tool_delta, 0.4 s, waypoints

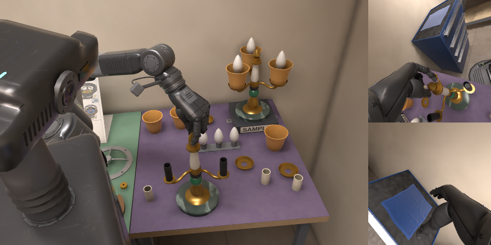R 307 300 -105, 0 100 0, 93 0 37, 96, tips 15 -12 123, 21 106 124, 4 106 125, -13 107 122, -28 104 102. L -21 540 615, 0 100 0, -79 0 62, 5, tips -1 -33 125, 31 -61 126, 6 -45 69, -10 -42 61, -21 -40 55. Base. Camera 811, -5 62 78, 100 8 0

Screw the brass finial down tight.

R500500500500500500500 L500500500500500500512t518508500i483493500m500500500r500500499l500500500 B500500500
